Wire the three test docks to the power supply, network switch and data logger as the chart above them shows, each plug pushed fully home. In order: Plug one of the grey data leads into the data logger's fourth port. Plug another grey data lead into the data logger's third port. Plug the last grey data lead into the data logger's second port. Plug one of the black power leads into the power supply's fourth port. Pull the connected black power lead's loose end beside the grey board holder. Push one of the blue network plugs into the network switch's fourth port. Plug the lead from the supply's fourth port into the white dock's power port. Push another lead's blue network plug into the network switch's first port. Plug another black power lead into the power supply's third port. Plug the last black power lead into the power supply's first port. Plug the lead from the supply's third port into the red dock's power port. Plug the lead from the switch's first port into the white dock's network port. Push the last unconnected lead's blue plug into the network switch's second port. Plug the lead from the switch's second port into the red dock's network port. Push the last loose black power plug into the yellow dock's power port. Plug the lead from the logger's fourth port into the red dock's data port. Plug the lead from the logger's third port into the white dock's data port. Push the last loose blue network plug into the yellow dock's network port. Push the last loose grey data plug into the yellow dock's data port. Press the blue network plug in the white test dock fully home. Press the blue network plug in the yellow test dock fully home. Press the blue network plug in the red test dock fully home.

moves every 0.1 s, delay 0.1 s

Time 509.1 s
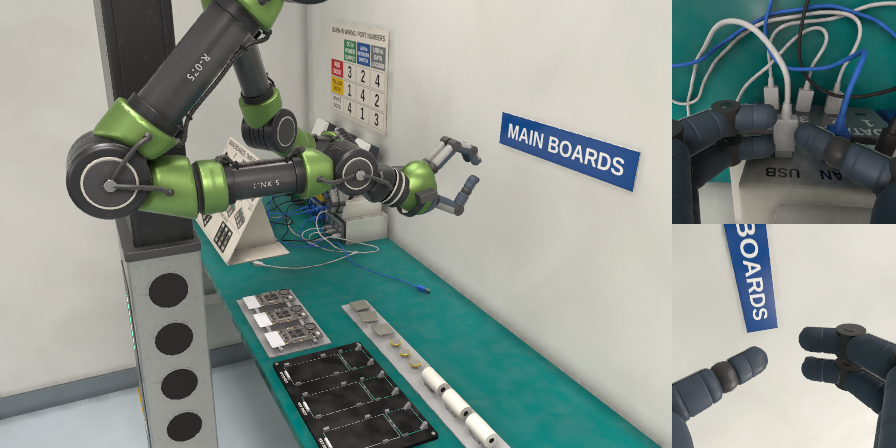C522 R558577493591481536482402493021t500480629i512518631m488519631e425563439 L494669680498600498462501592011t500515629i512487630m488487630e460584595

hold
hold
hold
L502499500t500497499i500503499m500502499
L500499500501500499500t500500501i500501500m500501500
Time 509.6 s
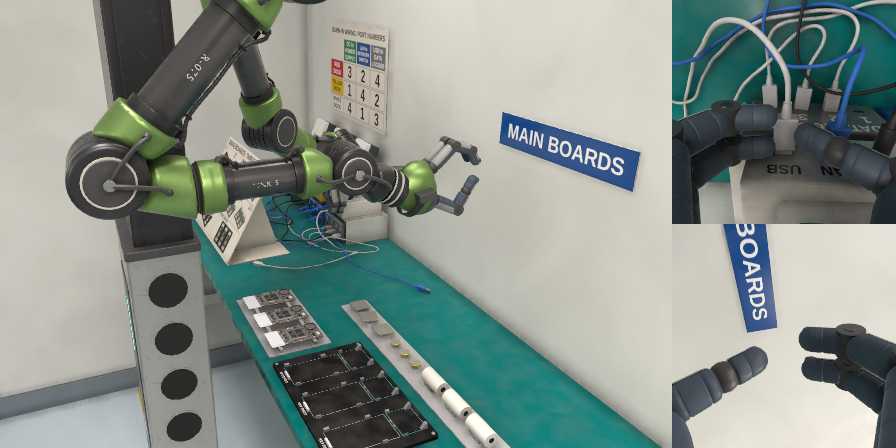C522 R558577493591481536482402493021t500480629i512518631m488519631e425563439 L495668680498600500462499592011t500515629i512487630m488487630e460584594

L499502500503502494500t500502500i500499500m500498500
L498504500505504489500t500503500i500497500m500497500
L498504500505504489500t500504499i500496499m500496499
Lm500497500
Li500498500
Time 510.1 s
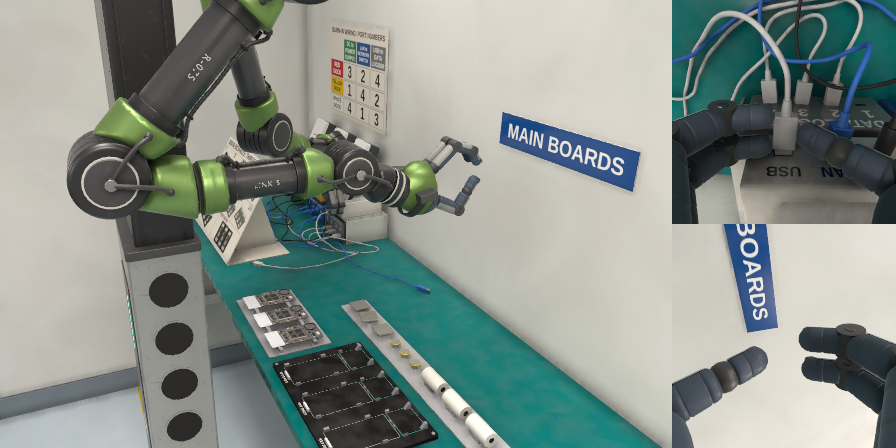C522 R558577493591481536482402493021t500480629i512518631m488519631e425563439 L495669680507600505465498594015t500517629i512485630m488485631e456586590

L499501500t500504501
hold
Lt500504502
L499502500
L499504500t500505502
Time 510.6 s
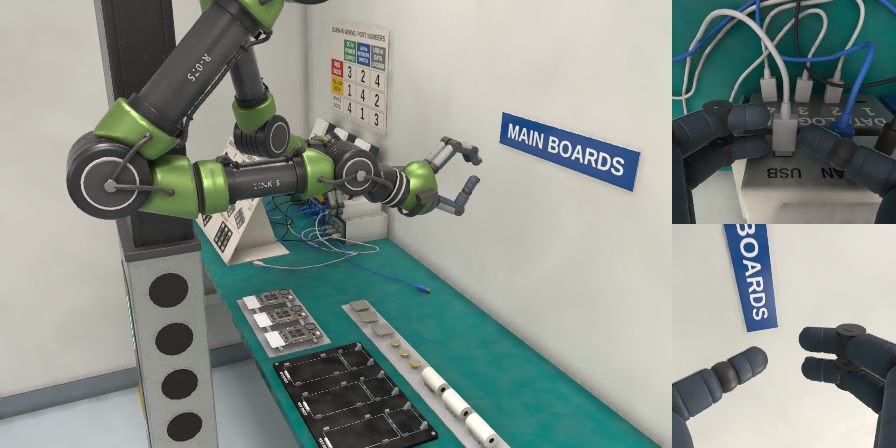C522 R558577493591481536482402493021t500480629i512518631m488519631e425563439 L495669680509599506465497594018t500519628i512483630m488483631e456587589

L499505500
hold
Lt500505503
Lt500505503
hold
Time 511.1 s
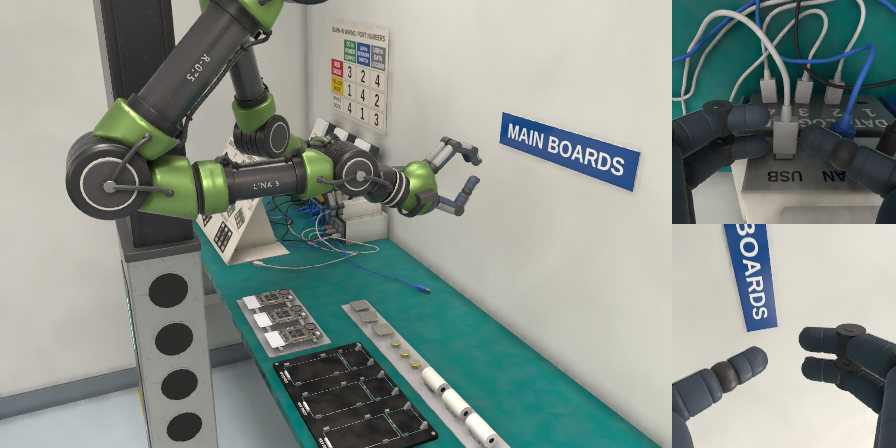C522 R558577493591481536482402493021t500480629i512518631m488519631e425563439 L495670680509599507465497594019t500519628i512483630m488483631e456587589

Lt500506503
Lt500500503i500503501m500504500
Lt500498502i500504501m500505500
Lt500497501i500504500m500505500
Lt500496501i500505500m500505500
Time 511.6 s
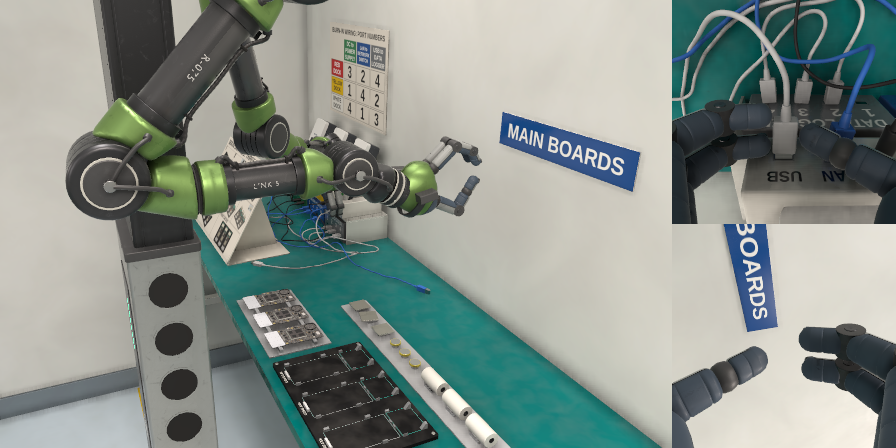C522 R558577493591481536482402493021t500480629i512518631m488519631e425563439 L495670680509599507465497594016t500518629i512484631m488485631e456587589

L499502500t500501501i500501500m500501500
Lt500498499i500503498m500503498
L499501500t500495497i500505497m500505497
L500500500t500493496i500506496m500507496
Lm500506497
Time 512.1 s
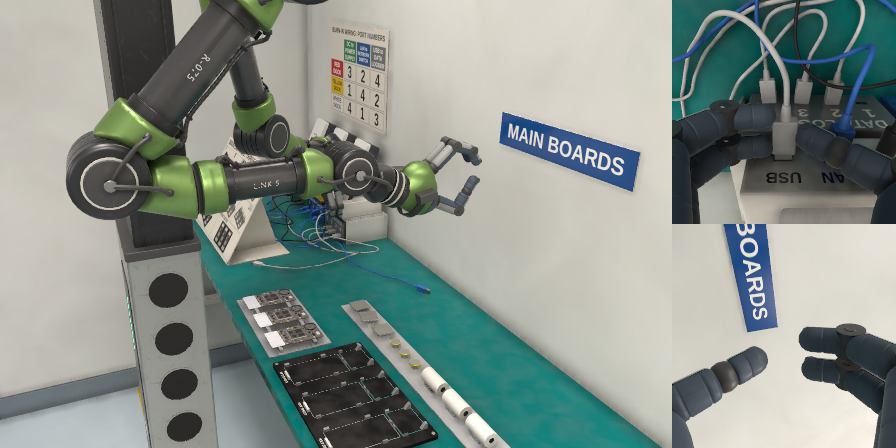C522 R558577493591481536482402493021t500480629i512518631m488519631e425563439 L494670680509599506465497594012t500515628i512486631m488487631e456587589

L501499500i500506497m500507497
hold
hold
Lt500490495i500509496m500510495
Lt500489493i500510495m500511494
L502499501t500488493i500511495
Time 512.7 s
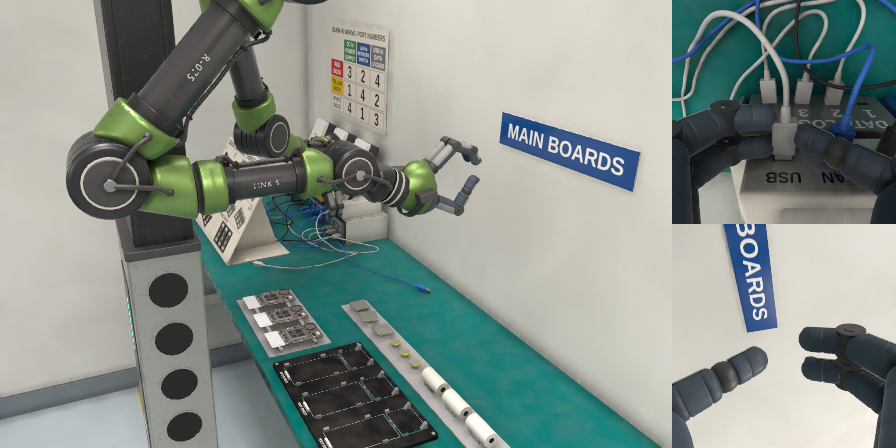C522 R558577493591481536482402493021t500480629i512518631m488519631e425563439 L495670680509599506465498594011t500515628i512487630m488487630e456587590

L504498502499500499500
L506497503498500499500
L507497504
L509497505499500499500
L510498506
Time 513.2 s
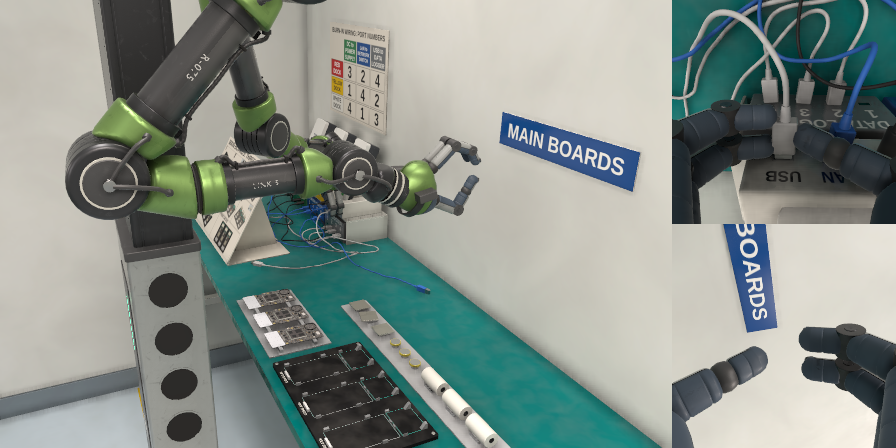C522 R558577493591480536482402493021t500480629i512518631m488519631e425563439 L495670680509600504465500594010t500514627i512487630m488487630e456586591

L512498506
L512498506
hold
L510498506
hold
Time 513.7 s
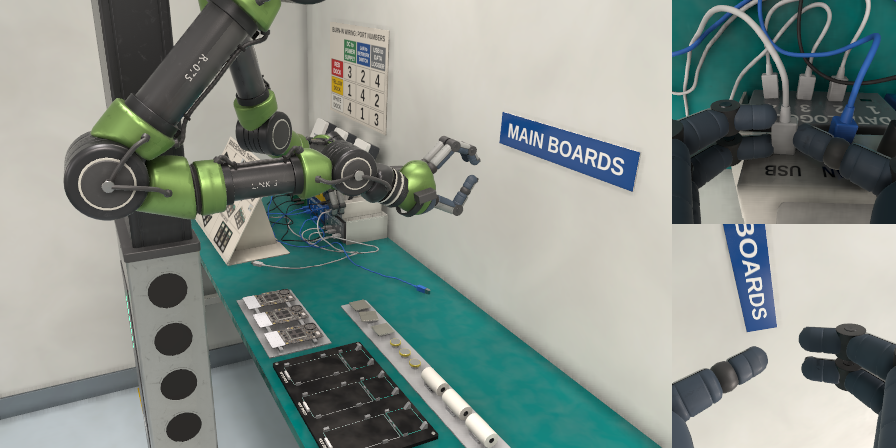C522 R557577493591480536482402493021t500480629i512518631m488519631e425563439 L496670681509600503465500594010t500514627i512487630m488487630e457586592

hold
hold
L505498503t500494497i500506497m500506497
L500498501t500499500i500501500m500501500
L498498500502499500500t500502500i500499500m500499500
L498499499502499501500t500503500i500498500m500497500
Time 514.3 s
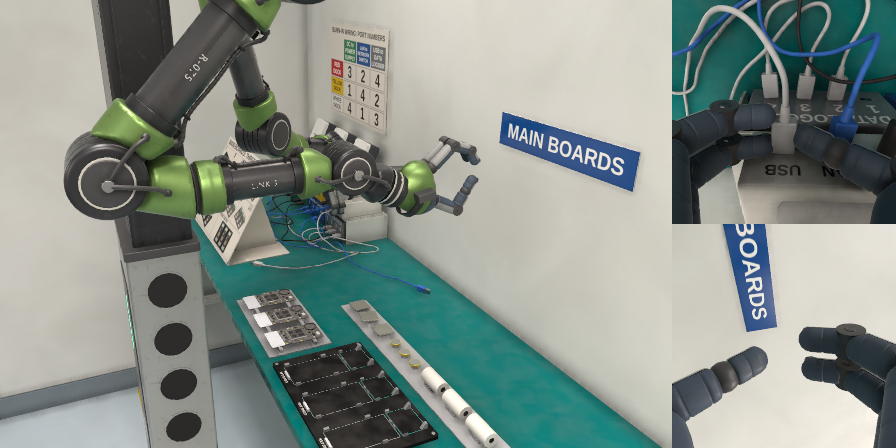C522 R558577493591480536482402493021t500480629i512518631m488519631e425563439 L496670681510599504466500594011t500515628i512486631m488487631e457586592

L498499498t500504500i500497500m500497500
L499499499501500501500t500503500m500497500
L499499499i500498500m500497500
Lt500502500
hold
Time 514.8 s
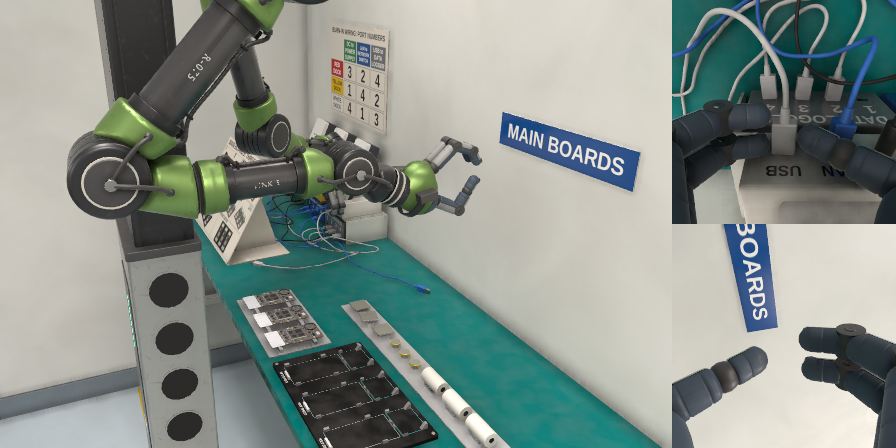C522 R558577493591481536482402493021t500480629i512518631m488519631e425563439 L495670681509599506465498594018t500518627i512483631m488483631e456586590

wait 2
Lt500500503i500504500m500505500
Lt500499503i500505500
Lt500498503i500505500m500505500
Lt500497502i500505500m500501500
Lt500498501i500502500
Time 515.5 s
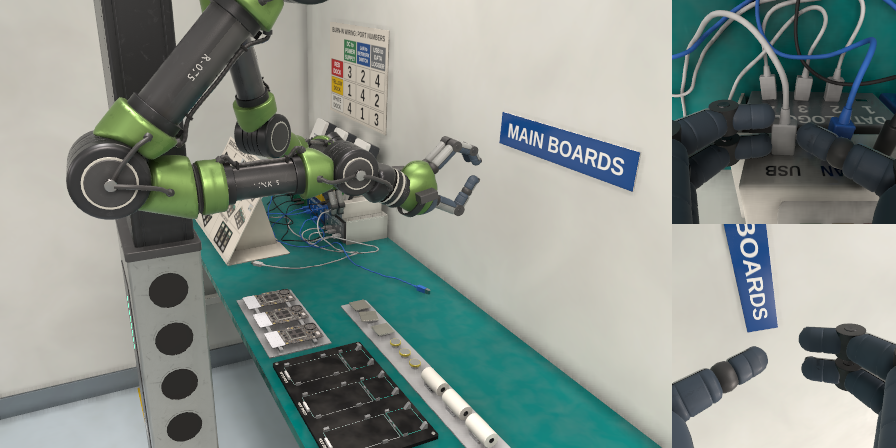C522 R558577493591481536482402493021t500480629i512518631m488519631e425563439 L495669681509599506465497594014t500517629i512486631m488486631e456586590

Lt500496497i500503498m500505497
Lt500491493i500507495m500509495
Lt500487490i500511493m500512493
L500499500t500492495i500507496m500509496
L502497501499500499500
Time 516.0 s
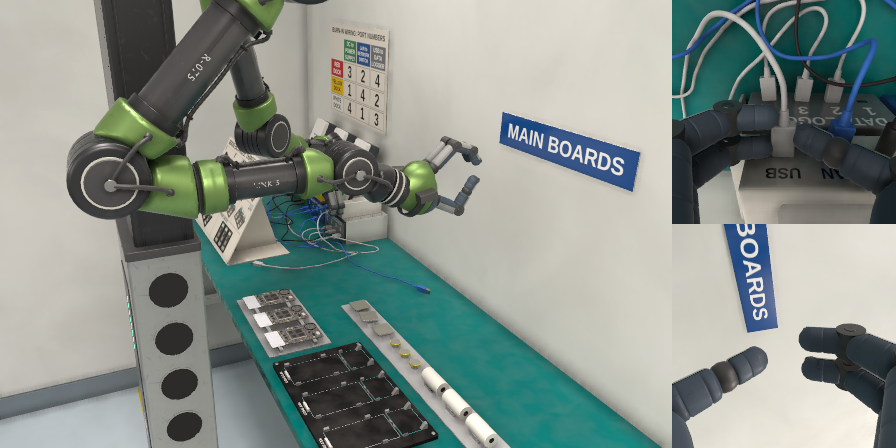C522 R558577493591481536482402493021t500480629i512518631m488519631e425563439 L495670681509599506465498594009t500514627i512489629m488487630e456586590

L504496502498500499500t500491495i500507497m500510496
L506496504t500490494i500508496m500511495
L507497505499500499500t500489493i500509496
L509497505m500512494
L510497506t500489494
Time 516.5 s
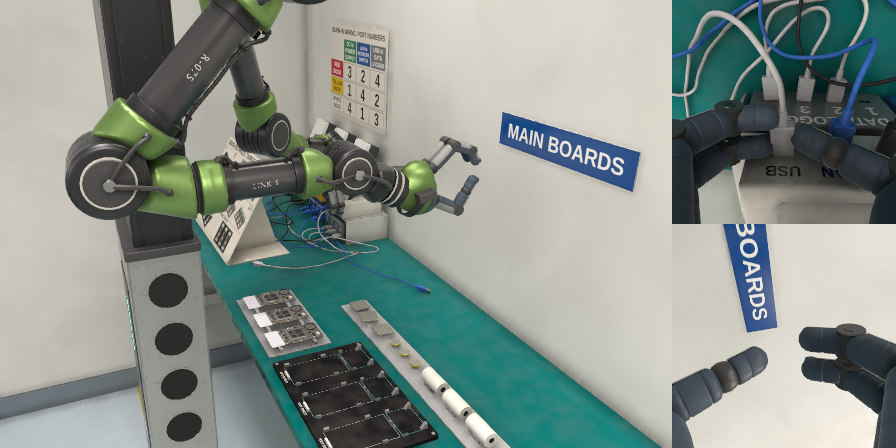C522 R558577493591480536482402493021t500480629i512518631m488519631e425563439 L495670681509600503465500594008t500513627i512489629m488487631e457586591

L510497506
hold
hold
hold
L505499503
L500500500
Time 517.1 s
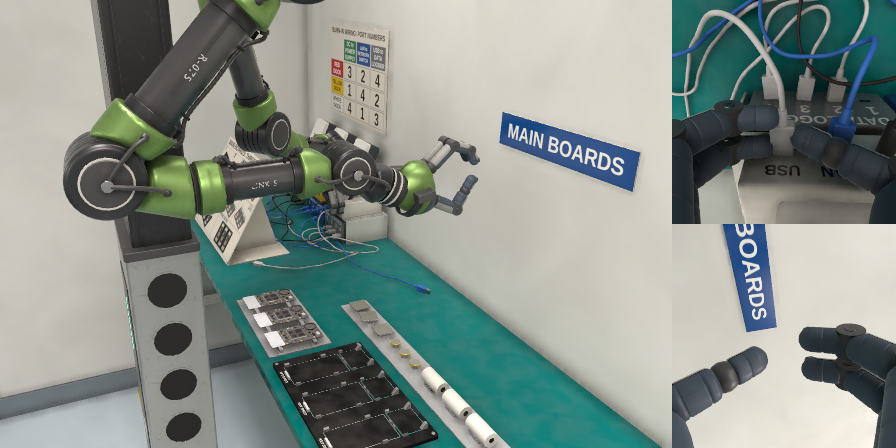C522 R557577493591480536482402493021t500480629i512518631m488519631e425563439 L495670681509600503465500594008t500513627i512489629m488487631e457586592

L498500499
L498500499
hold
L499499499
hold
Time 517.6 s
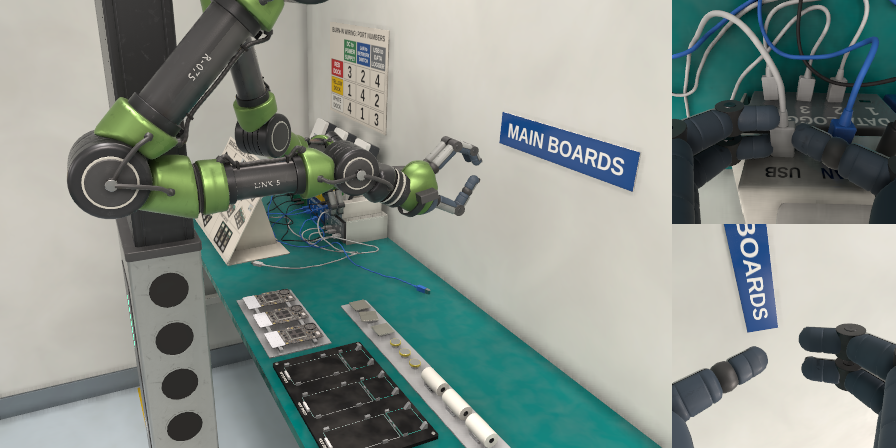C522 R558577493591481536482402493021t500480629i512518631m488519631e425563439 L495670681510599504466500594008t500513627i512489629m488487631e456586591

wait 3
Lt500493496i500505497m500508496
Lt500501500i500497500m500500499
Lt500507502i500492501m500494500
Lt500507502i500491501m500494500
Lt500508502i500491501m500494500
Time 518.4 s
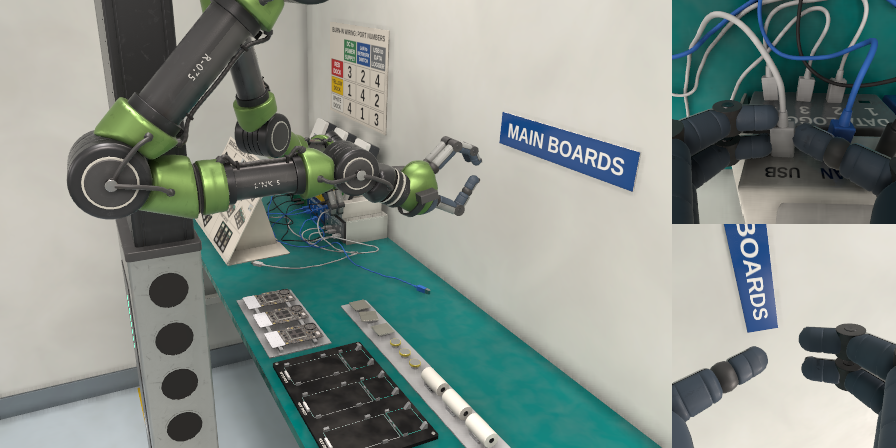C522 R558577493591481536482402493021t500480629i512518631m488519631e425563439 L495670681510599504465500594012t500515628i512487629m488485631e456586591

Lt500507502i500496501m500497500
Lt500506502i500499500m500499500
L499500500t500506502i500501500
L496496499
L493491498
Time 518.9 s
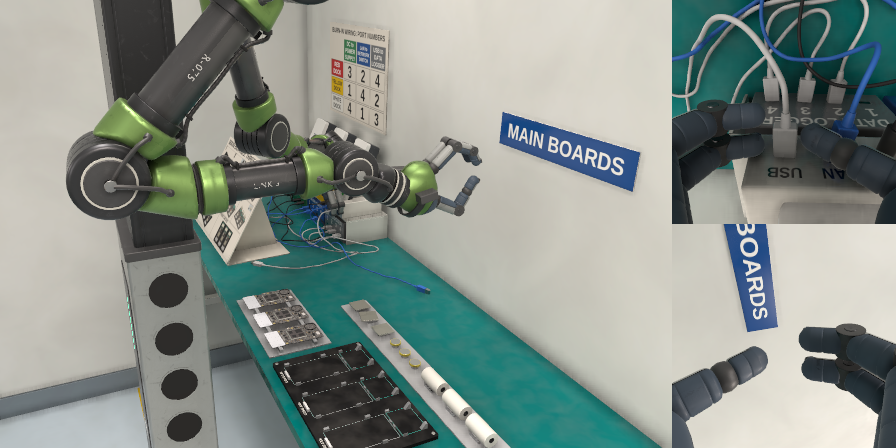C522 R558577493591481536482402493021t500480629i512518631m488519631e425563439 L495669680510599504465500594023t500520629i512480631m488480631e456586590

L487484495t500504502
L484479493
L487482494t500498500
L493489495t500497499
Lt500496499
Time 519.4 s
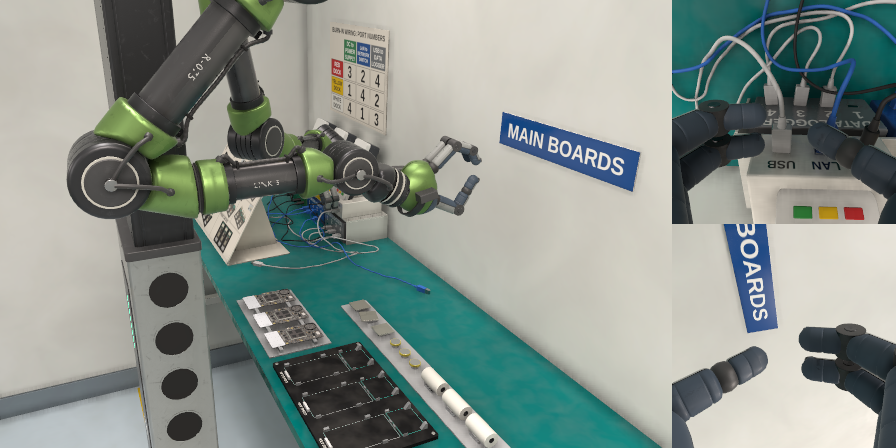C522 R558577494591481536482402493021t500480629i512518631m488519631e425563439 L491664679510599504465500594027t500525631i512480631m488480631e452588585

L499499499
hold
hold
hold
hold
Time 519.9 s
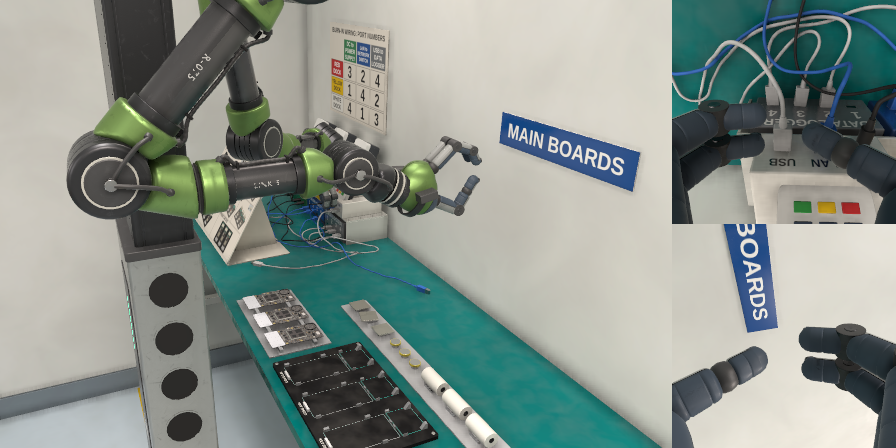C522 R558577493591481536482402493021t500480629i512518631m488519631e425563439 L490663678510599504465500594023t500521630i512480631m488480631e452588585

hold
hold
L506495482500508501500
L514493465500516501500
L526494448499522502500
L535497442500523502500
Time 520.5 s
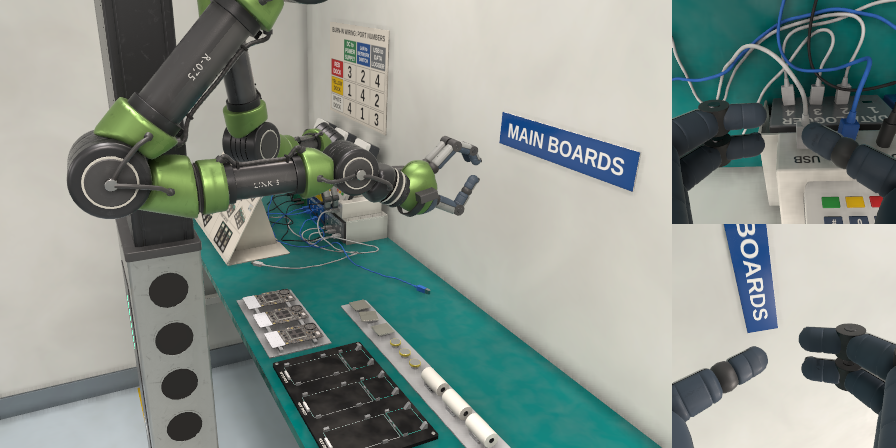C522 R558577494591481536482402493021t500480629i512518631m488519631e425563439 L493662672509600502475500597023t500521630i512480631m488480631e451589581

L542502439500522502500
L544505440500520502500
L546507441499519502500
L547507443499519501500
L547508443499519501500
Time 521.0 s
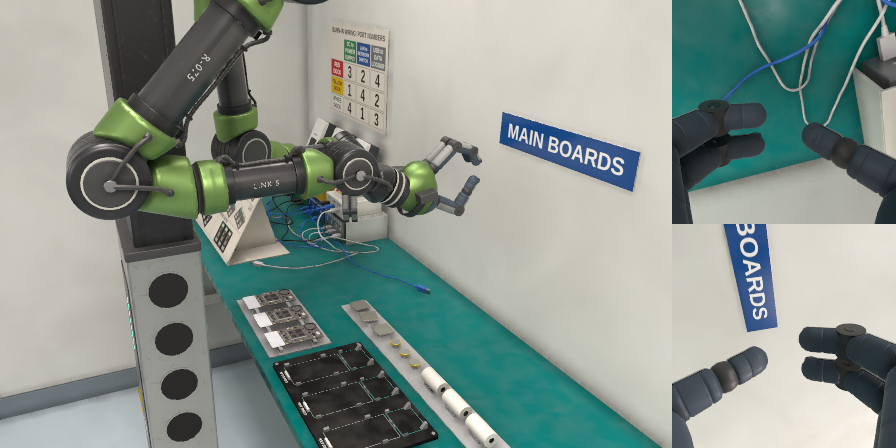C522 R558577493591481536482402493021t500480629i512518631m488519631e425563439 L508662650506600501503499600023t500521630i512480631m488480631e447591570

L548509443500518501500
L548509443500518501500
L549510443500518501500
L548511444500519501500
L548512444500519501500
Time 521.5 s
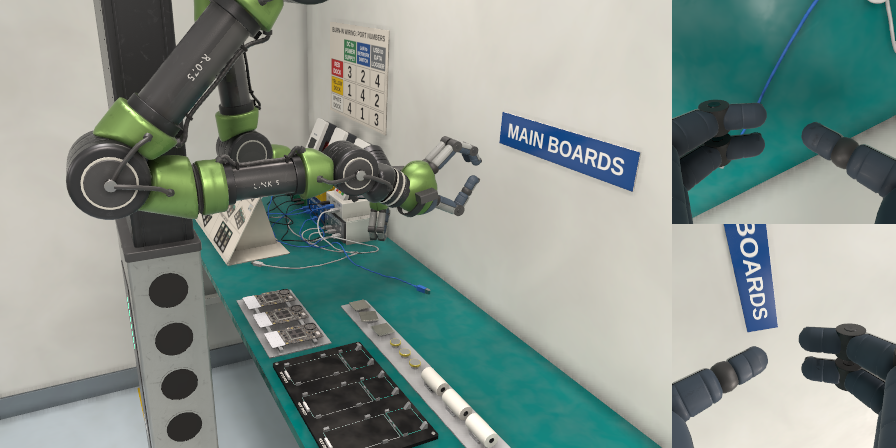C522 R558577493591481536482402493021t500480629i512518631m488519631e425563439 L531667624503600500532499595023t500520630i512480631m488480631e448590569

L547513446500519501500
L545514449500519501500
L539516456500519501500
L531516465500518501500
L519512478500513500500
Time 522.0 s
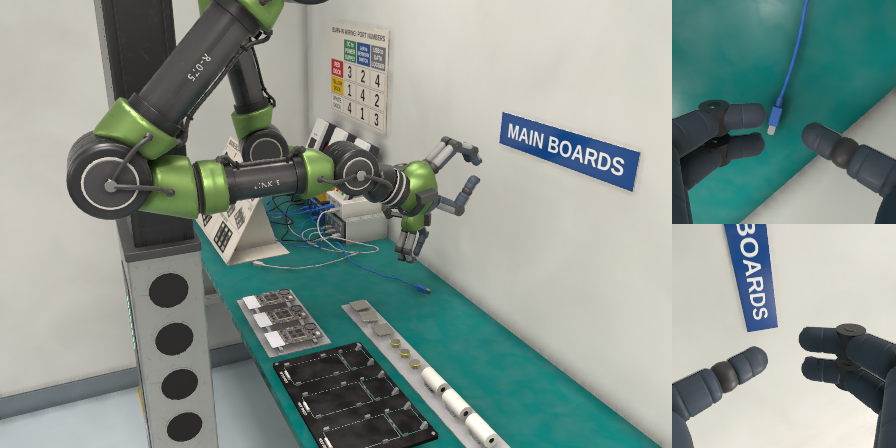C522 R558577493591481536482402493021t500480629i512518631m488519631e425563439 L549673603500600500556500583023t500520630i512480631m488480631e459589570

hold
hold
hold
hold
hold
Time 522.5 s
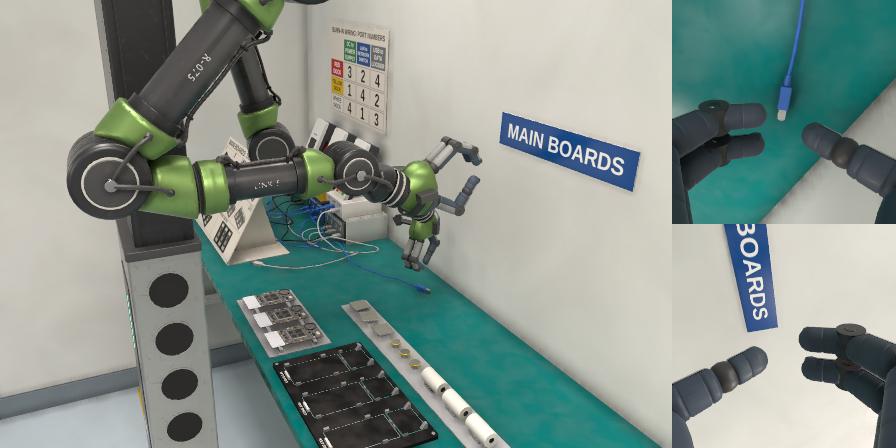C522 R558577493591481536482402493021t500480629i512518631m488519631e425563439 L553675599500600500563500577023t500520630i512480631m488480631e463588570

L499515497499503500500t500507500i500494500m500494500
L499530495499506500500
L499540494499506501500
L500538495500504500500
L500530497
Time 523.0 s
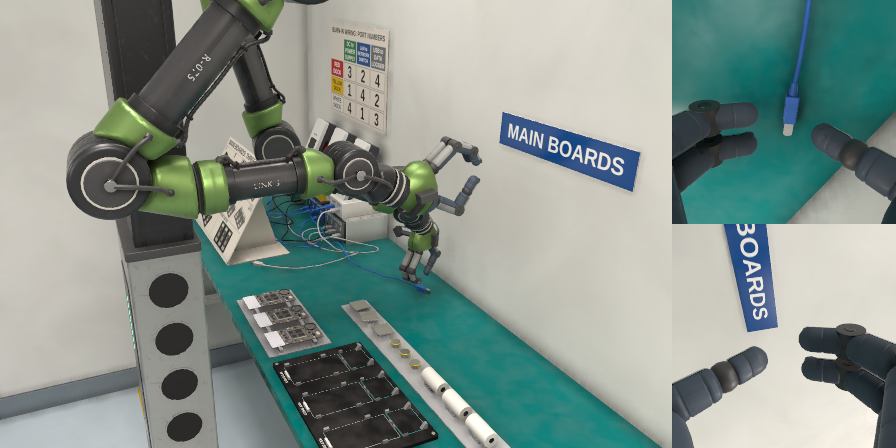C522 R558577493591481536482402493021t500480629i512518631m488519631e425563439 L553684598500600499567501574035t500527630i512475631m488475631e466588570

L499523497
L497513497500501500500
L496506496
L494500496
L494498495
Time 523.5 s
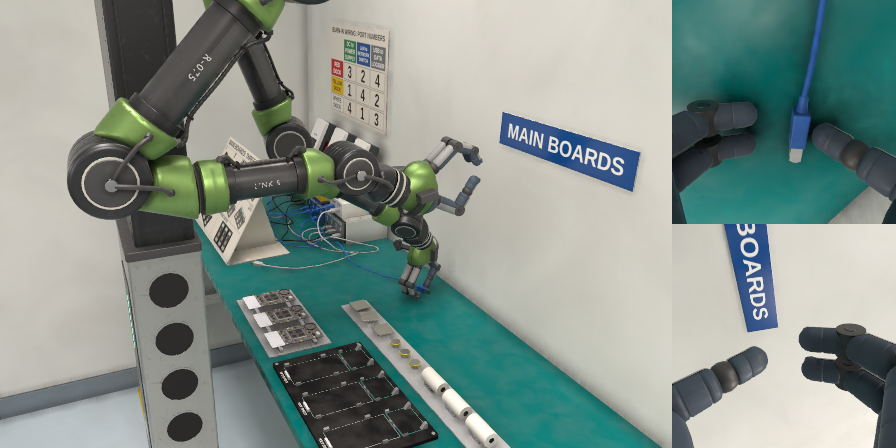C522 R558577493591481536482402493021t500480629i512518631m488519631e425563439 L553692597500600500568501573036t500527630i512474631m488474631e472586571

L494497495
L495497495
L494499495
L495498495
L497495497
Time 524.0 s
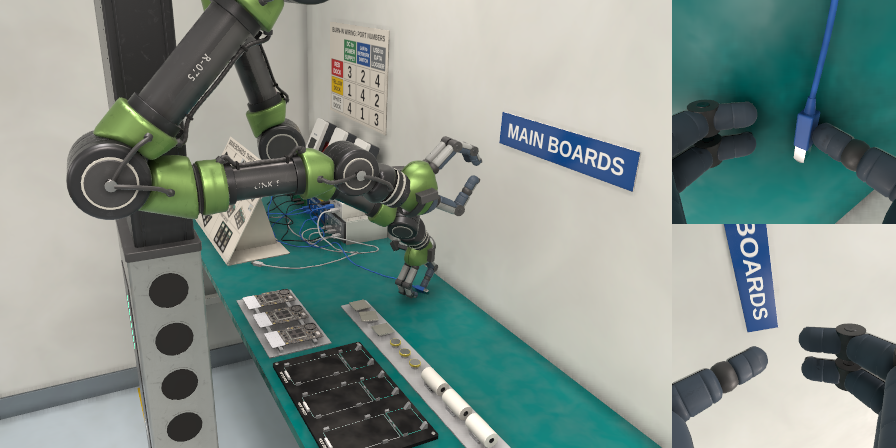C522 R558577493591481536482402493021t500480629i512518631m488519631e425563439 L550691594500600500569501573036t500528630i512474631m488474631e468587570

L499488499t500499500
L501478502
L503468505
L505462506
L506462506
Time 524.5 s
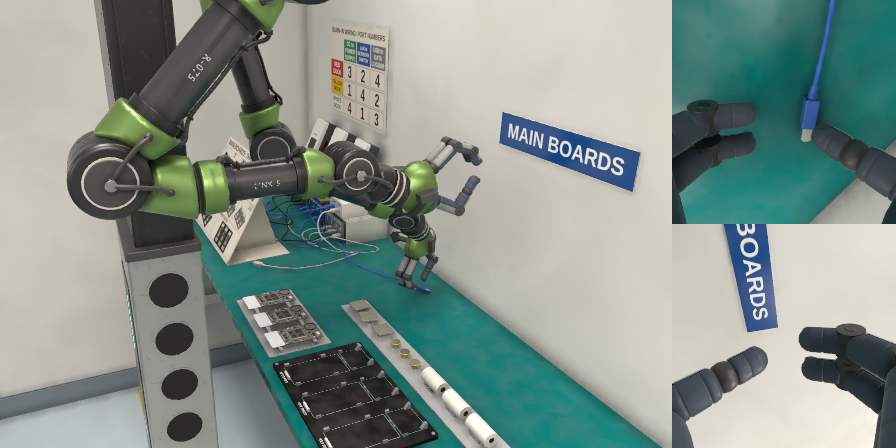C522 R558577493591481536482402493021t500480629i512518631m488519631e425563439 L551684595500600500569500573035t500527630i512474631m488474631e464588569

L504473504
L502485503
L500495501
hold
hold
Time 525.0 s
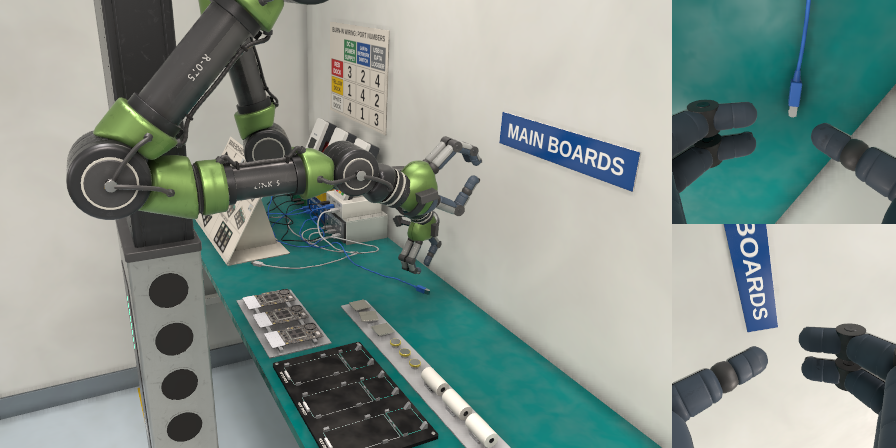C522 R558577493591481536482402493021t500480629i512518631m488519631e425563439 L552675596500600499569501573035t500527630i512474631m488474631e461589569

L501515503
L503530507500500499500
L503541508
L503539506
L501533503
L500524501
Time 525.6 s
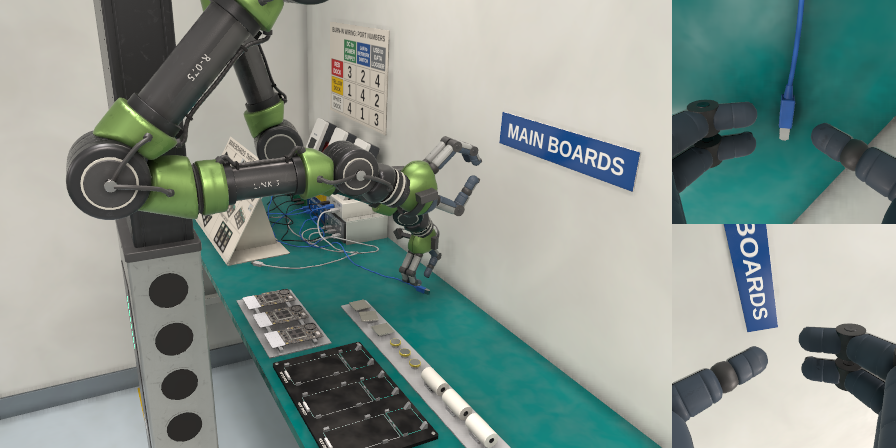C522 R558577493591481536482402493021t500480629i512518631m488519631e425563439 L553686598500600499568500573035t500527630i512474631m488474631e468587571

L499514500
hold
hold
Lt500501500
hold
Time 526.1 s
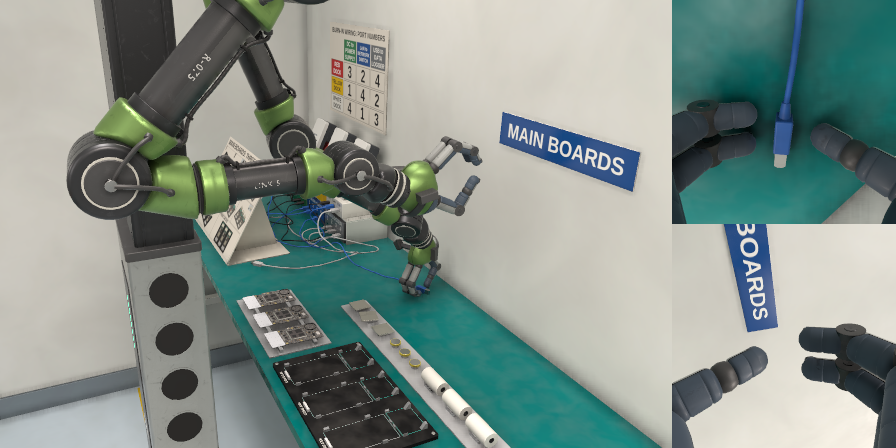C522 R558577493591481536482402493021t500480629i512518631m488519631e425563439 L553693599500600500569500573035t500527629i512474631m488474631e473585572

hold
Lt500496501i500505500m500505500
hold
Lt500495500i500505500m500505500
Lt500495500i500505500m500505500
Lt500495500i500505500m500505500
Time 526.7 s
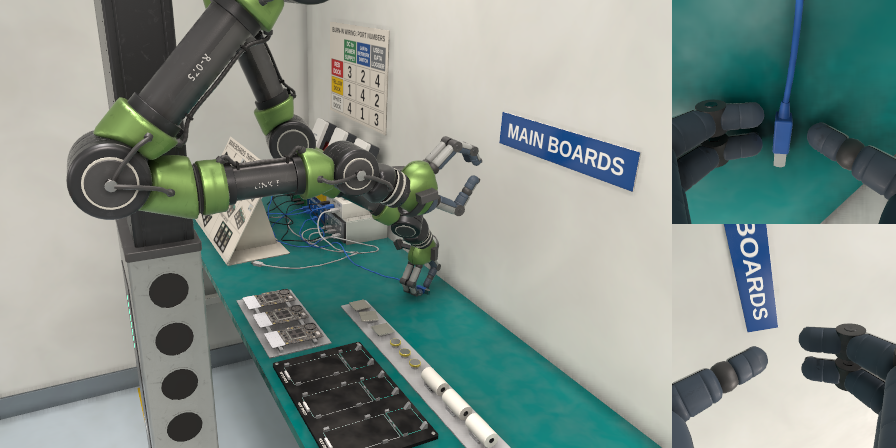C522 R558577493591481536482402493021t500480629i512518631m488519631e425563439 L553692599501600500569500573028t500524630i512479631m488478631e473585572

Lt500495500i500505500m500505500
Lt500495500i500505500m500505500
Lt500495500i500505500m500505500
Lt500495500i500505500m500505500
Lt500495500i500505500m500505500
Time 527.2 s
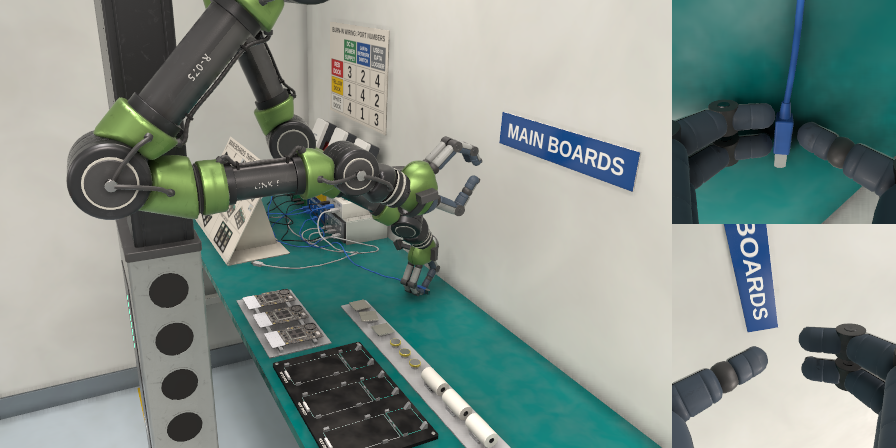C522 R558577493591481536482402493021t500480629i512518631m488519631e425563439 L553693599500600500569500573015t500518629i512485631m488485631e473585572

Lt500495500i500505500m500505500
Lt500498500i500505500m500505500
Lt500499499i500501499m500501499
Lt500497498i500502498m500502498
Lt500495497
